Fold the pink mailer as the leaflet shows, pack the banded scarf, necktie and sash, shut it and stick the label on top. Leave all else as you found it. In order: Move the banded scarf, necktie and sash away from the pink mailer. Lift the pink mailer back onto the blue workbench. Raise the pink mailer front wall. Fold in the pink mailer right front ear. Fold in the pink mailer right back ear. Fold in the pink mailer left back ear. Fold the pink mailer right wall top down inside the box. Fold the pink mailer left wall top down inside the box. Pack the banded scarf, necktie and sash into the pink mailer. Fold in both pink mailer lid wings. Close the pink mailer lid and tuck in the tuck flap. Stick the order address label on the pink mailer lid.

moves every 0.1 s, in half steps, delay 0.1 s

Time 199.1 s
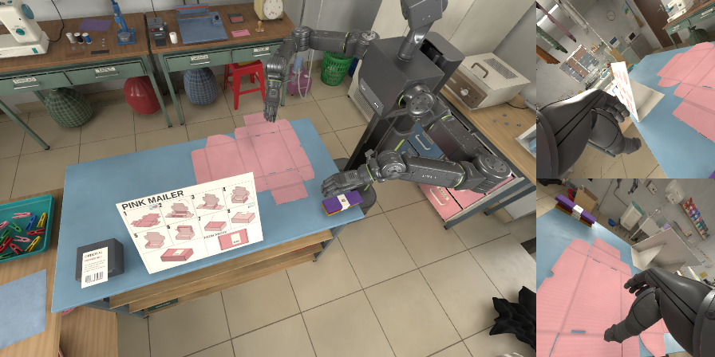C558 R522700467499600495485494401070t512498604i518581606m504580605r489581602l477580590e556663559 L564680357474597497596526510040t513490605i517430606m503444601r489440600l477436591e673647353

Lt500521498i496481497m502520465r502527463l506533472
Lm501509473r501515463l503522465
Li499495498m500502489l501508474
Lm500501495l500500485
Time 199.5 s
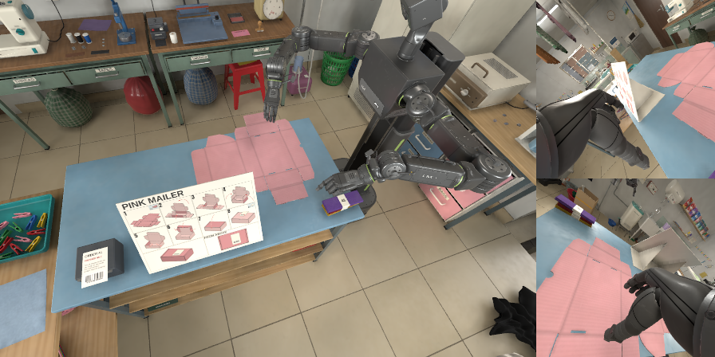C558 R522700467499600495485494401070t512498604i518581606m504580605r489581602l477580590e556663559 L564680357474597497596526510059t512509604i513412604m505463566r491466561l482468560e673647353

Lm500500497l500500494
Lr500500499l500500496
hold
hold
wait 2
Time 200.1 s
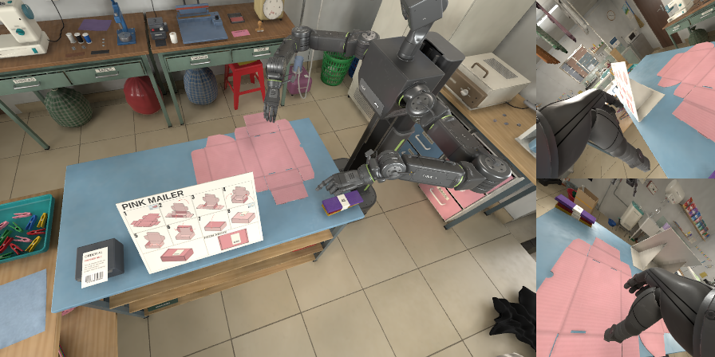C558 R522700467499600495485494401070t512498604i518581606m504580605r489581602l477580590e556663559 L564680357474597497596526510060t512510603i513411603m505464562r491466556l482468550e673647353

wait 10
R491520471504488501500t500501500i500501499m500499500r500499500l500498501 L499514545500502498500t500496501i500503501l501500500
R480542439507476504500t500505500i500495499m500495500r500495500l500494502 L495528587500504494500t500491500i499511498
R475566419509468504500t500505500i500491500 L490542621500506492500t500487495i500518488
R474578421509468504500t500505500i500495500m500495500r500495500l500497501 L489544627500508492500t500486488i500515487
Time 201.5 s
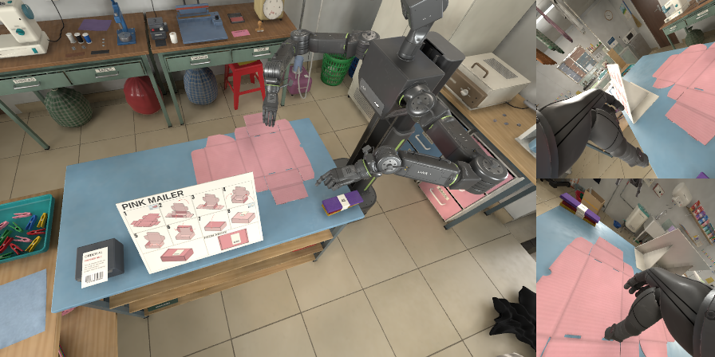C558 R520704461498600497493497400064t513501605i518578605m504578605r489578602l477576591e554664554 L564683366476597498597524509050t513504604i512420603m505464562r491466556l482468550e671649353

R482590440507476504500t500505500i500496500m500495500r500495500 L490544630500508494500t500489488i501510491
R491602461505484503500t500506500i500497500m500498500 L494542632500508494500t501491491i500503497
R499610481t501519499i500490500m500495500 L493542634502506492500t500496496i500503499
R500608494501496502500t500503500i500498500m500499500e512544470 L491542634502506492500t500497499
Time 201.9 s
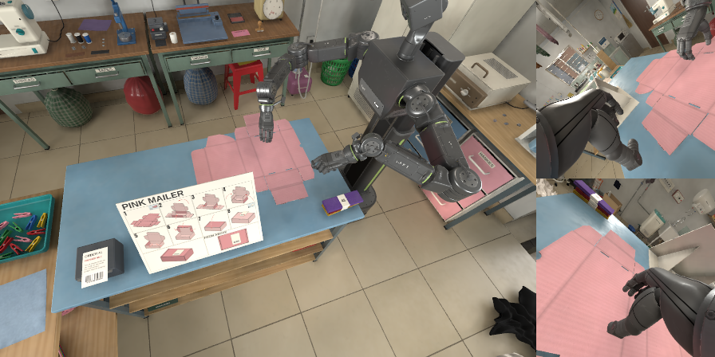C558 R516720451498600501507501400052t513507605i518572605m504573605r489573602l477574592e552671538 L562691388480598498598520505028t513489591i513433591m505464562r491466556l482468550e661660352

R502578500t500496500i500502500e508532484 L490544631502508492500t500498500e396578528
R501540502 L490544631500508492500t501494499i501504499m500500499r500500498l500500499e392556529
L492542632500508492500t500499500i500501500m501500500r500500499l500499500e387532532
L492544632500508492500i500499501m500500501e384520537
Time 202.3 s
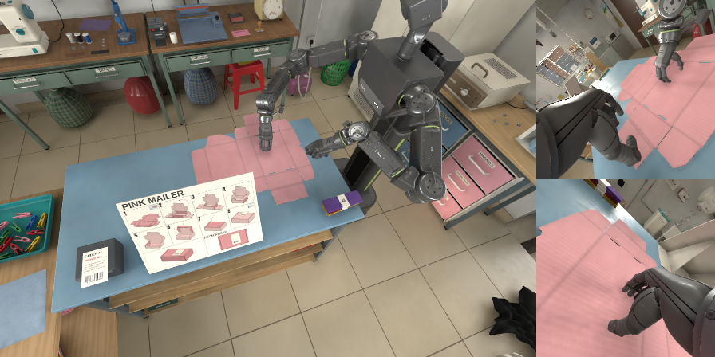C558 R516732451497600502508502400051t513508605i518571605m504572605r489572602l477574592e554677534 L561699410485599500599515501022t513485590i514436591m505463562r491466555l482467550e644674356

L492548630500508492500m500500501r500500501l500500501e381500538
L492556624500506492500t500501500e381480540
L493574603500506494500e399476541
L496596581e425488537
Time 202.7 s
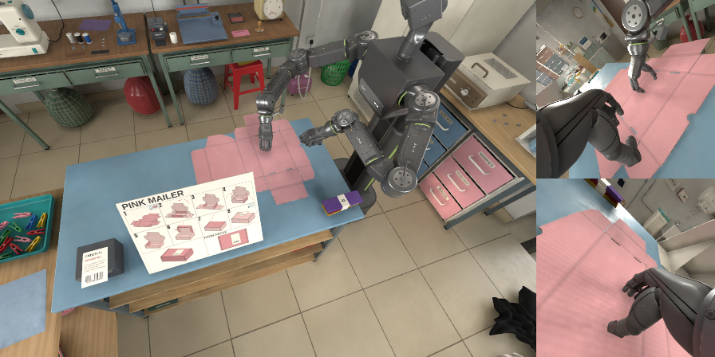C558 R516732451497600502508502400052t513507605i518572605m504572605r489572602l477574592e554677534 L559710434490600500599510497025t513486591i513434592m505464563r491466556l482467550e619674364

L500616548500504498500e464518530
L502620523e493540521
L505588505e508538510
L504548499
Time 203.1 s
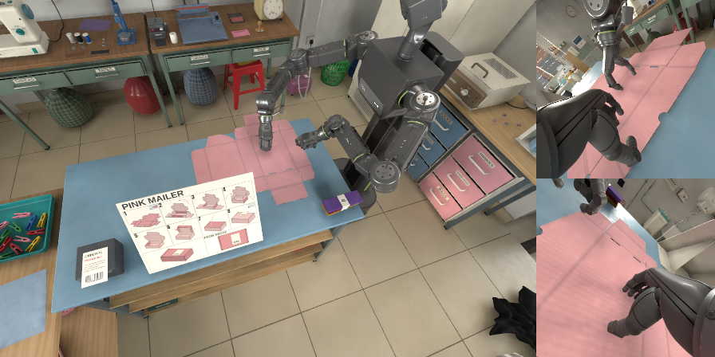C558 R516732451497600502508502400052t513507605i518572605m504572605r489572602l477574592e554677534 L559727440491600500600509495025t513487591i513434592m505464563r491466556l482467550e614677368

hold
L502502500
hold
hold
hold
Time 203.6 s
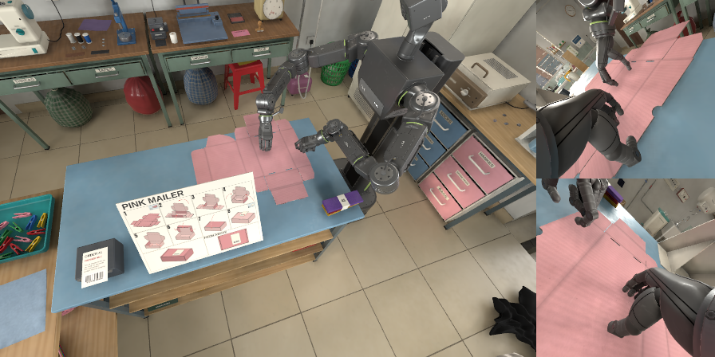C558 R516732451497600502508502400052t513507605i518572605m504572605r489572602l477574592e554677534 L559730440491600500599509495025t513487591i513434592m505464563r491466556l482467550e615680369

hold
L500500500
hold
hold
L502498500
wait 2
R502502500
R502508500
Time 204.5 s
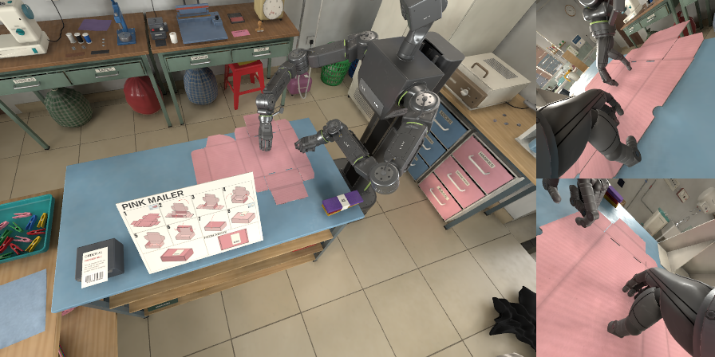C558 R516732451497600502508502400052t513507605i518572605m504572605r489572602l477574592e554677534 L559730440491600500599509495025t513487591i513434592m505464563r491466556l482467550e615680369

R502512500
R502514500
R502516500
R501520502
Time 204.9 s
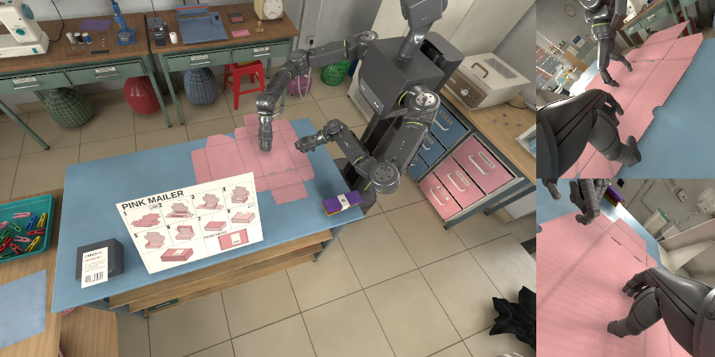C558 R516733451497600501508501400052t513507605i518571605m504572605r489572602l477574592e554678534 L559730440491600500599509495025t513487591i513434592m505464563r491466556l482467550e615680369

R501522502m499501500
R501524502
Ri500501501
Ri500502501
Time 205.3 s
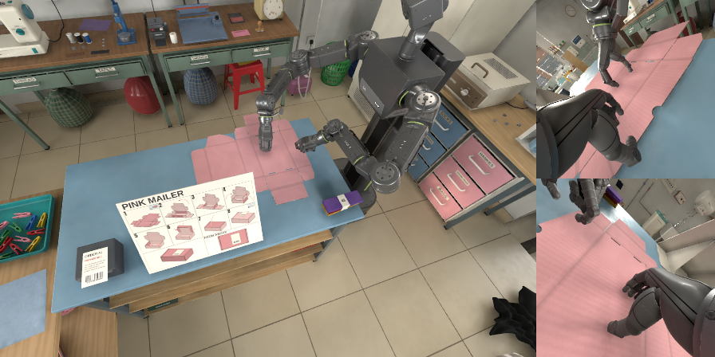C558 R516734451497600499508500400052t513506604i517571605m503571605r489572602l477574592e554678534 L559730440491600500599509495025t513487591i513434592m505464563r491466556l482467550e615680369

hold
hold
R501526502m500501501 L496514499
L492530498500500498500
Ri500503501m501501501 L492540498
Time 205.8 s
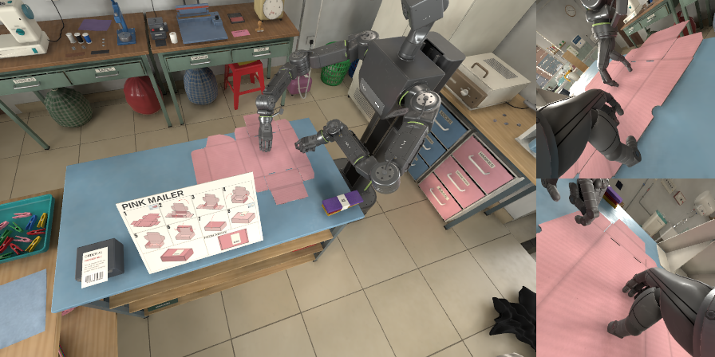C558 R516734450497600499508499400052t513506604i517571605m503572605r489572602l477574592e554679533 L559731440491600500599509495025t513487591i513434592m505464563r491466556l482467550e615680369

L490538498
Rt500501500i500504500m501502500 L488526497
Ri500504500 L485514494
L481504493
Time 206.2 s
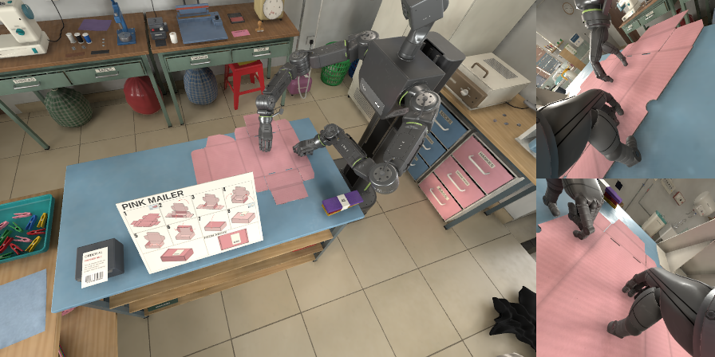C558 R516734451497600499507499400052t513506604i518571605m503572605r489572602l477574592e554679533 L557737440492600500600508495025t513487591i513434592m505464563r491466556l482467550e616683370

Ri500504500 L481500493
L483502494
Ri501504501m500501501 L485502494501500502500
R502528500 L489498495500498515500t498496499
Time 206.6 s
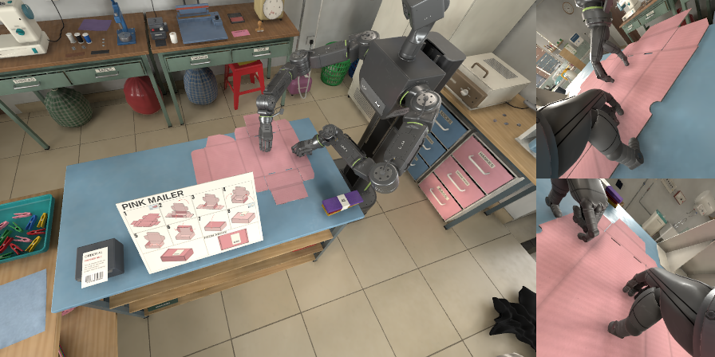C558 R516734451496600499507500400053t512507604i517571605m503573605r489572602l477574592e554679533 L556737439492600500600508495029t515490592i513434592m505464563r491466556l482467550e615682370

Ri501505501 L491492496501498527500t497495498
L493484496502500533500t497493498e525512492
Rt501500500i502505500m500500501 L491478496502500533500t497492497e523506491
Ri502505500 L489472495500500525500
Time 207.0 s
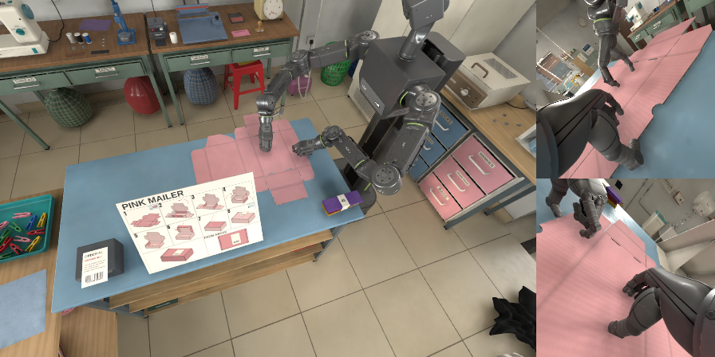C558 R516734451496600499507499400053t512507604i517573605m503573605r489572602l477574592e554679533 L555735439476597502597524496029t515491592i513434592m505464563r491466556l482467550e619684369

Rm501500500 L486470497500500516500t498491496
Rt502500501 L483470496
L479470495t497492496
Ri502501501 L475474494
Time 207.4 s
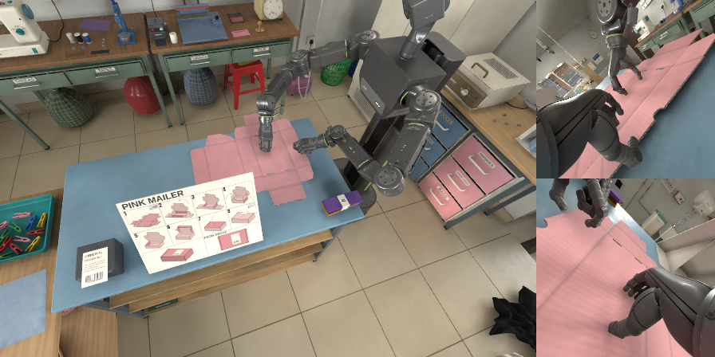C558 R516734450496600499507499400054t512507604i517574605m503573605r489572602l477574592e554679533 L554730439469595502595531496023t514485590i513434592m505464563r491466556l482467550e620684368

Ri502501501 L481476495500500498500t500502501
Rt501501500 L483476496t502504502
Rt501508499i500495500m500498500 L481476495499500496500t501504502
R503528503t501517498i500490500m500495500 L477478492500500494500
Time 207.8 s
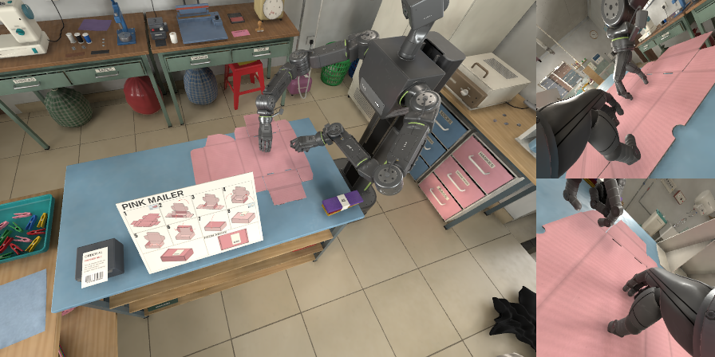C558 R515733450496600499507500400053t512507605i517574606m504573605r489572602l477574592e554678533 L550726438470595502595530496023t513485590i513434592m505464563r491466556l482467550e618681368

Rt502525496i500486499m500493499 L477482492500500492500
Rt502520497i500487499m500494499 L483488494500500492500
Rt501508499i500491500m500498500
R502526509t499486502i501496501m500502501r500496500l499498500
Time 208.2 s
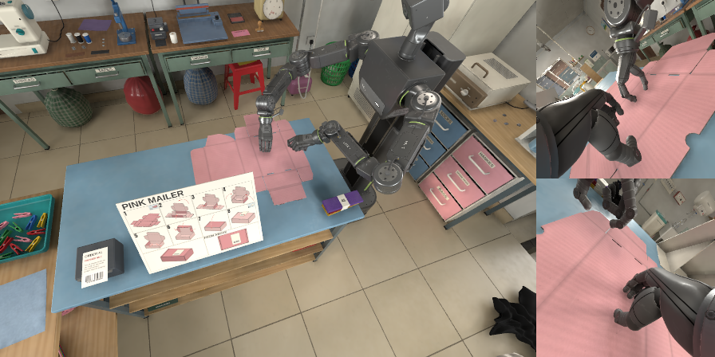C558 R516734449497600499507499400030t514526602i517571604m504567604r489572602l477574592e554679533 L547723436475597502597525496025t513486590i513434592m505464563r491466556l482467550e616678368

Rt499481502i501501501m500506501r500501500l500500499
R502528509t499481502m500506501r500501500l500501500
Rt500481501i502500501m499506501
Rt500481501m499506501
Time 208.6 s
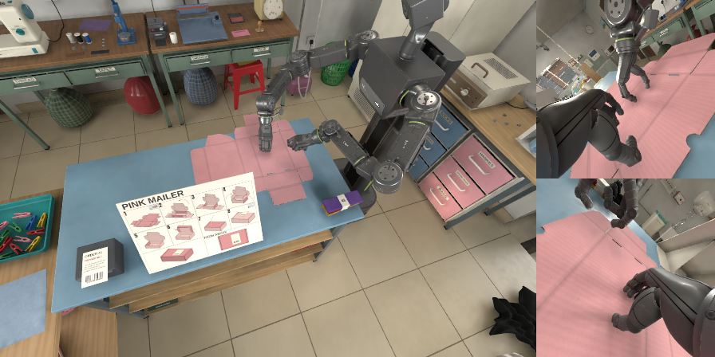C558 R516734450497600499507499400041t513517604i517572605m504570605r489572602l477575592e554678533 L547723437475597501597525496025t513486590i513434592m505464563r491466556l482467550e616678368

Rt500480500 L496502501
Rt500482499m500505500 L495504503
Rt500484499
Rt500497500i502498501m500504501 L498502501
